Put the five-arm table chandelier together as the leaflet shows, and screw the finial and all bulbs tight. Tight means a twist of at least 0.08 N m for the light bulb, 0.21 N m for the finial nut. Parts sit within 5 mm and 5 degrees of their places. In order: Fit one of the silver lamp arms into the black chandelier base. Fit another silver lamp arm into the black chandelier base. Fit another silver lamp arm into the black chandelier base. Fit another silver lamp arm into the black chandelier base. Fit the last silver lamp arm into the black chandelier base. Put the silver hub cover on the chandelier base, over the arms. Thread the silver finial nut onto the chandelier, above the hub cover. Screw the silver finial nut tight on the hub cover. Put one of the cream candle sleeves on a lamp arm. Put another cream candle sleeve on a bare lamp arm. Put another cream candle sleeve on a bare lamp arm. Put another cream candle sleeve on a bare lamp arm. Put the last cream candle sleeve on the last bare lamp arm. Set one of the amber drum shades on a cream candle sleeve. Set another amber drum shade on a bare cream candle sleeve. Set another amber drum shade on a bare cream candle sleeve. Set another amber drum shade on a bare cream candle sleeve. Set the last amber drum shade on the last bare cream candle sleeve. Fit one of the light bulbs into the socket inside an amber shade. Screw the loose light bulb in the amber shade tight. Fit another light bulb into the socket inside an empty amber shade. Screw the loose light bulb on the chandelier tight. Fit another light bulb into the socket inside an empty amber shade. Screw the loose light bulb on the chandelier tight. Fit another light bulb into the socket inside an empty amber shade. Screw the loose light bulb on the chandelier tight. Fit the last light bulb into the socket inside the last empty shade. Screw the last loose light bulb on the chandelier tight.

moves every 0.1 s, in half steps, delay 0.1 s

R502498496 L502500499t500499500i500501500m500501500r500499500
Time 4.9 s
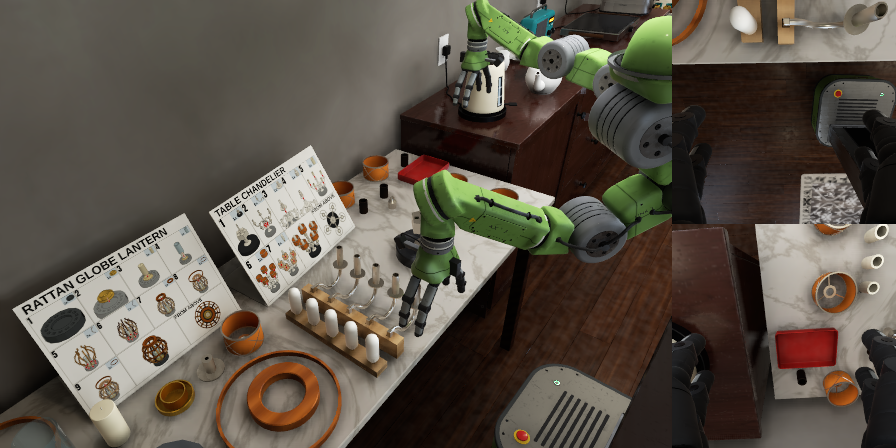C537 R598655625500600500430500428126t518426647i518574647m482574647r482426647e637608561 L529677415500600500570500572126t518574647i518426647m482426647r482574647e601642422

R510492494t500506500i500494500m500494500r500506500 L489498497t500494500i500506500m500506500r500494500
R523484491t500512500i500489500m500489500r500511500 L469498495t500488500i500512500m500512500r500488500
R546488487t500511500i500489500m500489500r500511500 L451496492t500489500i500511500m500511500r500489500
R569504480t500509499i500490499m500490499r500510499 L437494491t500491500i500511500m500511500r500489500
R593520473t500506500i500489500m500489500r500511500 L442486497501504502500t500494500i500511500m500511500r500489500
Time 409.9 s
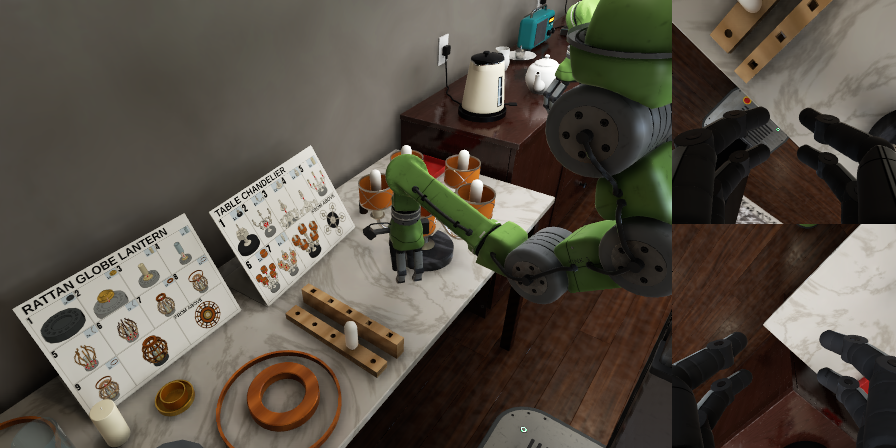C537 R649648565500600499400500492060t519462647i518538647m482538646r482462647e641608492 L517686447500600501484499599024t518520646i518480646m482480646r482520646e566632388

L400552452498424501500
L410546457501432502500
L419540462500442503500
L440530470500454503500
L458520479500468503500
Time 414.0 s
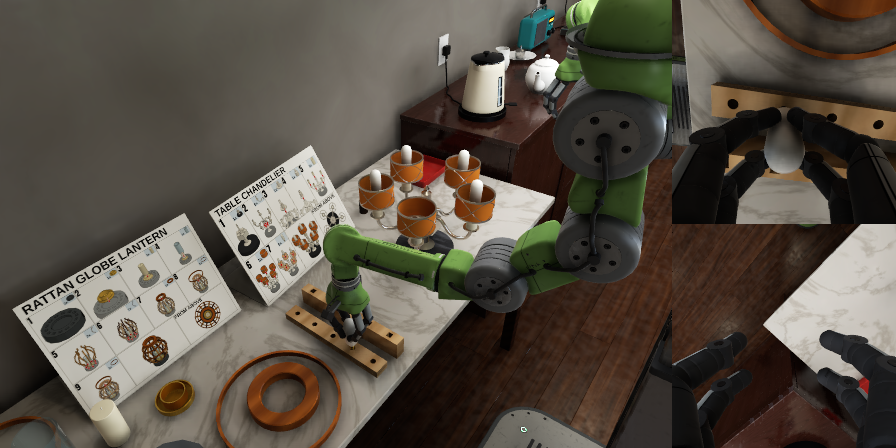C537 R649648565500600499400500492060t519462647i518538647m482538646r482462647e641608492 L487712433500600501418500557004t519510646i518490646m482493646r482507646e552640393

L503424503500494500500t499494497m500508496
L507406505499488498500t499493497i500511496m500509496
L513392515499476498500t499492497i500512495m500511495r500489496
L521386524499462498500i500513494r500489495
L529388536499444498500
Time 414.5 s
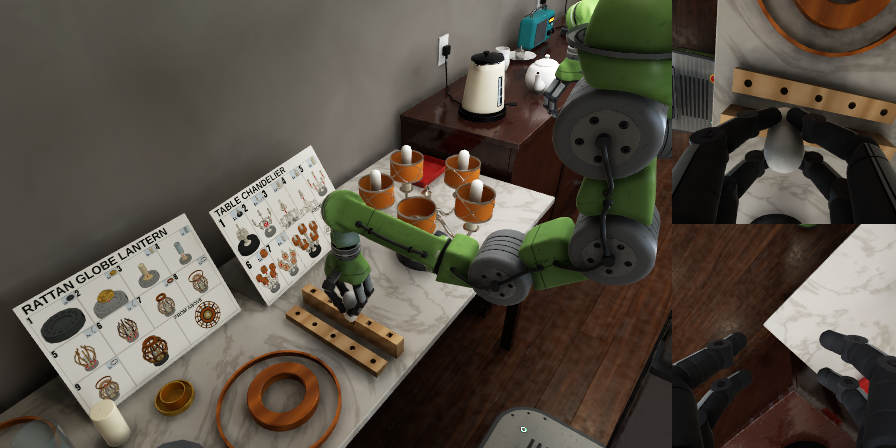C537 R649648565500600499400500492060t519462647i518538647m482538646r482462647e641608492 L488690435500600500413499548003t519509646i518490646m482494646r482507646e553635393

L536398545500430497500
L542418551500422497500
L543436553500420497500
L543452553500418497500
L543462553502416499500
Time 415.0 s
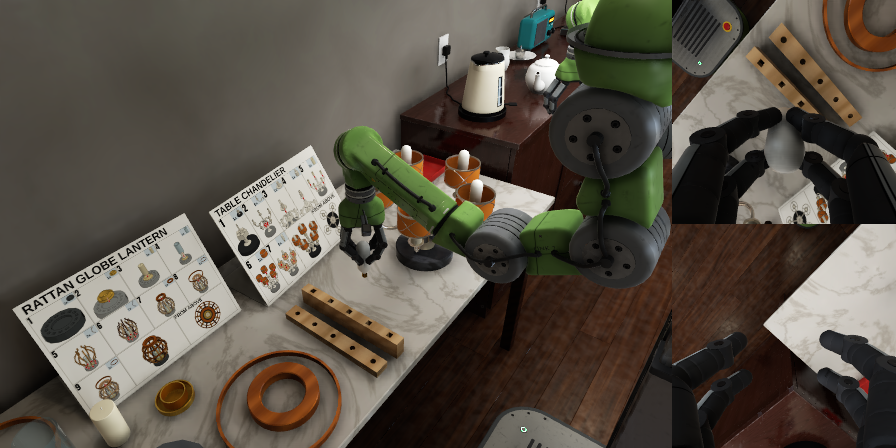C537 R649648565500600499400500492060t519462647i518538647m482538646r482462647e641608492 L498666447500600500401500488002t519509646i518490646m482494646r482507645e553628398

L543470553500418497500
L543470553500418497500
L545472551502418499500
L545472551502418499500
L543472553502420499500
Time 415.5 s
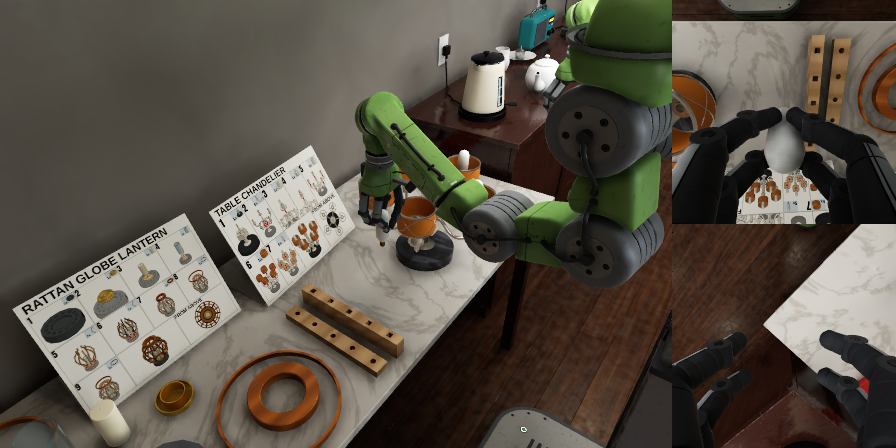C537 R649648565500600499400500492060t519462647i518538647m482538646r482462647e641608492 L510658462500600500437500422002t519509646i518490646m482494646r482507645e554623405

L542470551502418499500
L542470551503418497500
L543472550503418497500
L543472550502418499500
L542478548502420499500
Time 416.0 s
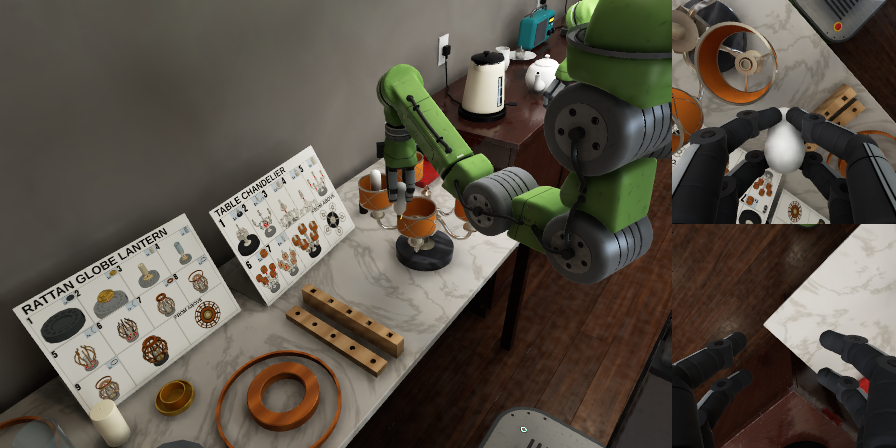C537 R649648565500600499400500492060t519462647i518538647m482538646r482462647e641608492 L521650477500600501508501400002t519509646i518490646m482494646r482507645e555616413

L538492544502428499500
L533510538502438499500
L525534529503452497500
L519552518503466497500
L509554508502480499500
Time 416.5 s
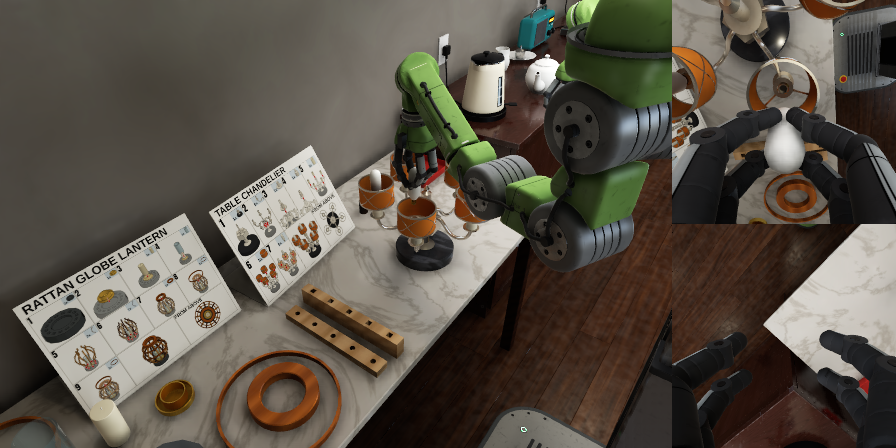C537 R649648565500600499400500492060t519462647i518538647m482538646r482462647e641608492 L531651489501600501564500423002t519509646i518490646m482494646r482507645e556617421

L504544502501490502500
L502524499t499494497i500510496m500509496r500491496
L502508496t499495498i500508497m500507497r500493497
hold
hold
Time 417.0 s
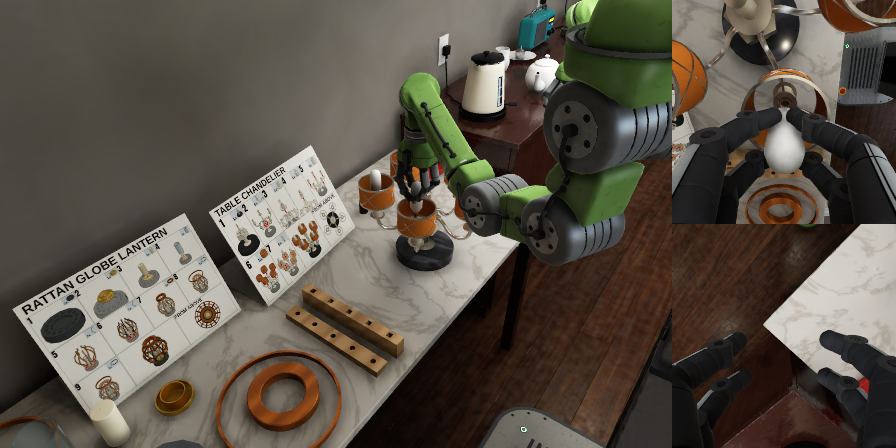C537 R649648565500600499400500492060t519462647i518538647m482538646r482462647e641608492 L532661491500600502571501430003t519509646i518490646m482494646r482507645e557626422

L500504494502500499500
L500512494503500497500
L502520496
L500522497e499508498
L500522497e499506498
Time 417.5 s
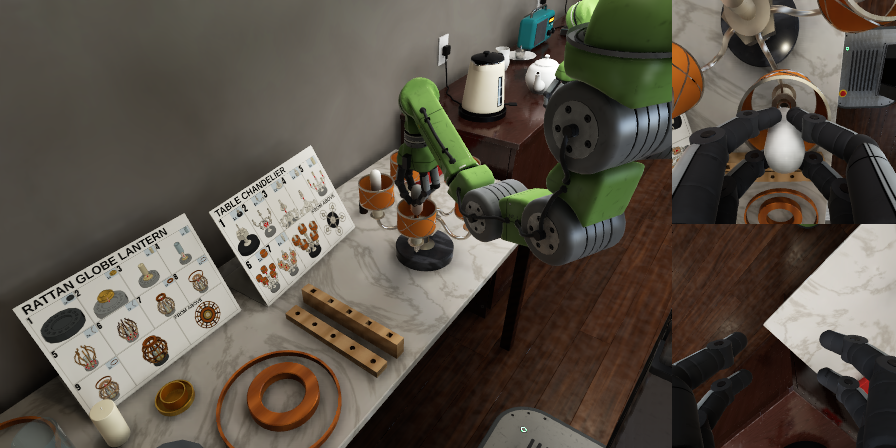C537 R649648565500600499400500492060t519462647i518538647m482538646r482462647e641608492 L532663490501600503572501430003t519509646i518490646m482494646r482507646e557628421

L500520497e500508497
L500514497
hold
hold
hold
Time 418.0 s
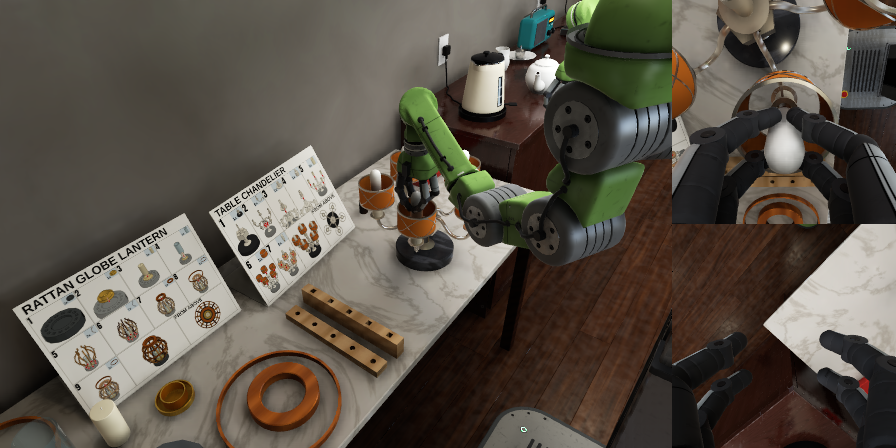C537 R649648565500600499400500492060t519462647i518538647m482538646r482462647e641608492 L532668490501600503571501430003t519509646i518490646m482494646r482507646e557630420

L502500499500550500500
L502500499501598502500i500509496m500508496
L502500496501616502500t499493497i500511496m500509496r500491496
L500500497501618504500i500512495m500510495r500489495
L500500497501618504500t499492496i500513495m500511495
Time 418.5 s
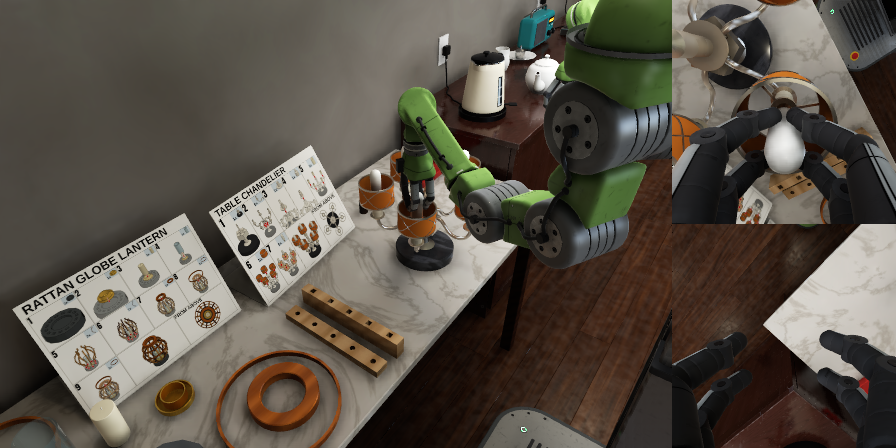C537 R649648565500600499400500492060t519462647i518538647m482538646r482462647e641608492 L532668490502600502512502401003t519509646i518490646m482494646r482507646e557627420

L500500497503618503500
L500500497501618502500
L502500496500618503500
L500498497501618504500
L500498497503618503500
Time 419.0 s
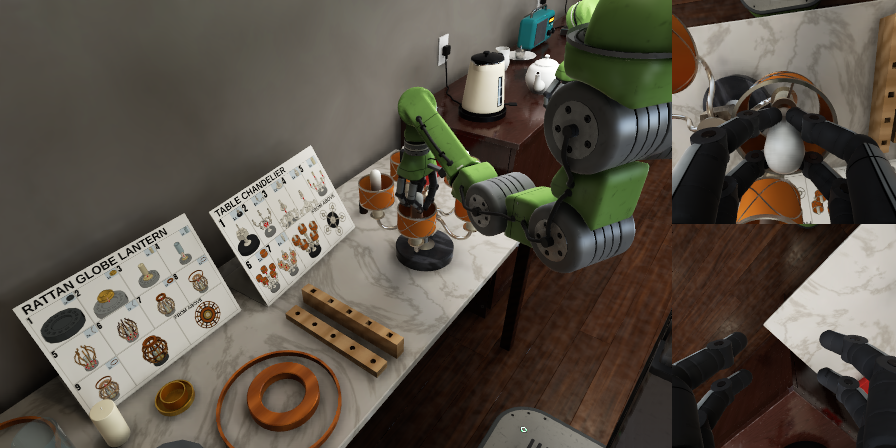C537 R649648565500600499400500492060t519462647i518538647m482538646r482462647e641608492 L532668490501600501417502445002t519509646i518490646m482494646r482507645e558623419

L502500496501618502500
L500500494503618503500
L499498496503618503500
L499498496501618504500
L500498497501618504500
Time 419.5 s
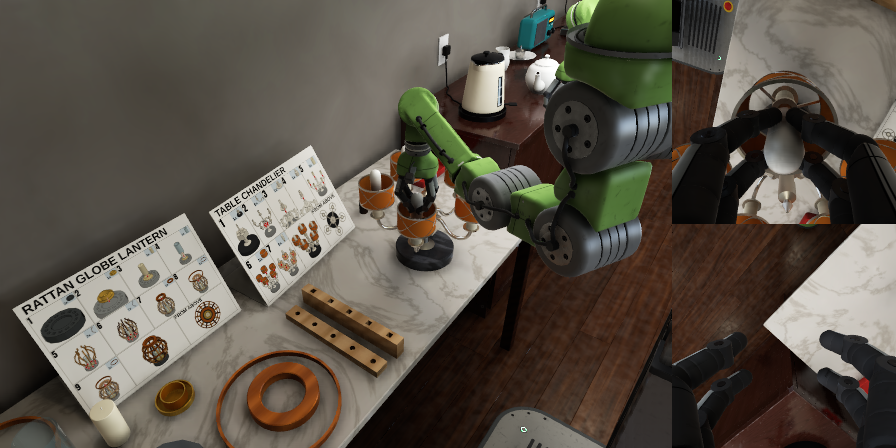C537 R649648565500600499400500492060t519462647i518538647m482538646r482462647e641608492 L532668490501600502413500549002t519509646i518490646m482494646r482507645e559619418

L500498497503616503500
L499498496501618502500
L499500496501618502500
L500498497503618503500
L500498497503618503500
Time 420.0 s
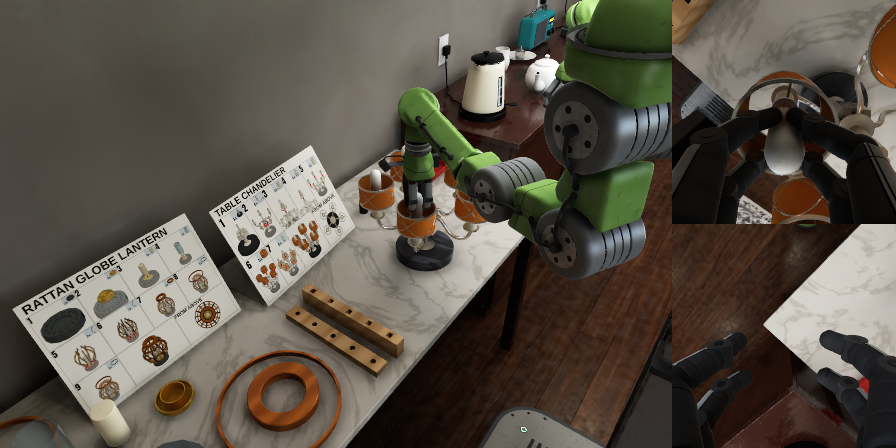C537 R649648565500600499400500492060t519462647i518538647m482538646r482462647e641608492 L532668490501600502503498600002t519509646i518491646m482494646r482507645e559615417

L500498497503618503500
L500498497503618503500
L500500497501618502500
L500500497501618502500
L500498497503618503500e498492501
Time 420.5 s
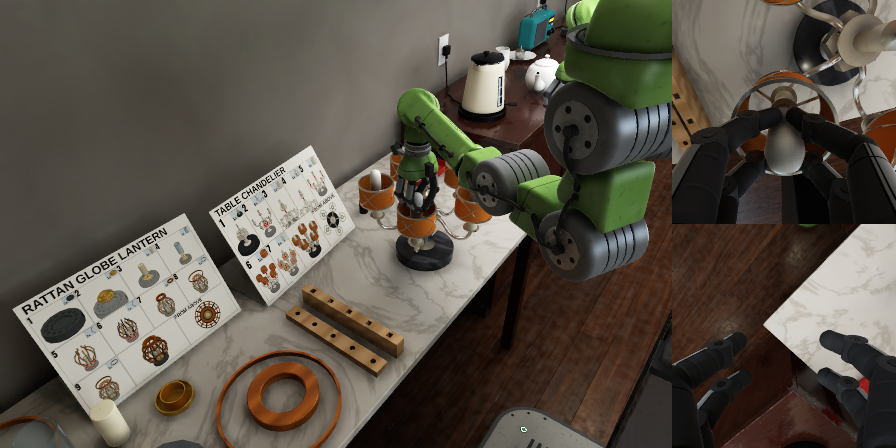C537 R649648565500600499400500492060t519462647i518538647m482538646r482462647e641608492 L532668490501600503590498543002t519509646i518490646m482494646r482507645e559611416

L500500497501610502500i500512495
L500500497501570502500t499496498i500507496m500505497r500494497
Lt499503500i500499499m500496500r500503500
L500498497500504500500t499508501i500493501m500489501r500510501
Lt499508501i500492501m500489501r500511501
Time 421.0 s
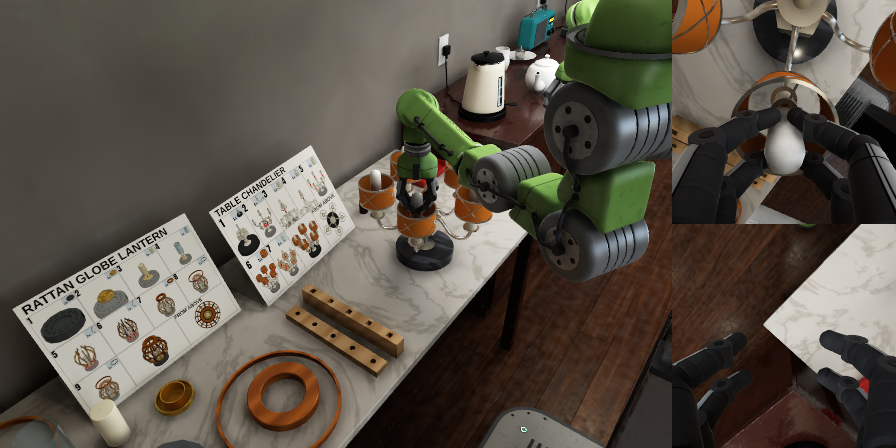C537 R649648565500600499400500492060t519462647i518538647m482538646r482462647e641608492 L532668490501600503598499480005t519510646i518489646m482492645r482508645e559609416

Lt499508501i500493501m500490501r500510501
Li500497500m500496500r500507501
Lt500501500m500499500r500502500
Lt500499500m500501500r500499500
Lt500498500
hold
Lr500499500
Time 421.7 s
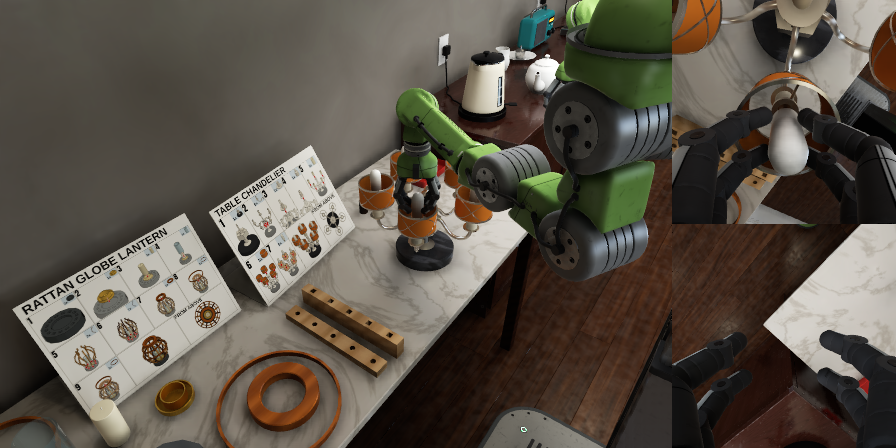C537 R649648565500600499400500492060t519462647i518538647m482538646r482462647e641608492 L532668490502600503598499480019t518518647i518482647m482482647r482518646e559608416

hold
L500500497500492500500
L502500496500454500500
L502498496499414498500
L500498497499396498500
L500498497499392498500
